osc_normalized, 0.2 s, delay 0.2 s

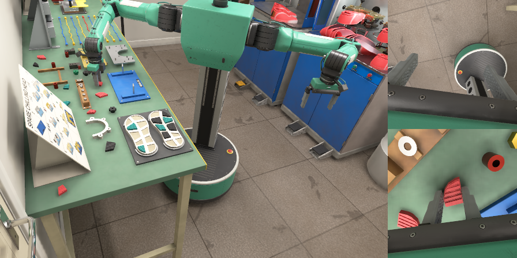R 302 -557 880, 0 0 -100, -99 -17 0, 30. L 346 526 1054, 0 0 -100, 29 -96 0, 110. Base. Camera 1475 225 1700, -76 -15 -63, -27 96 9

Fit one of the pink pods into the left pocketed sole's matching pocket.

[0.108, 0.130, 0.261, 0.000, -0.003, 0.141, 0.67, 0.000, 0.000, 0.000, 0.000, 0.000, 0.000, -1.00, 0.000, 0.000, 0.000]
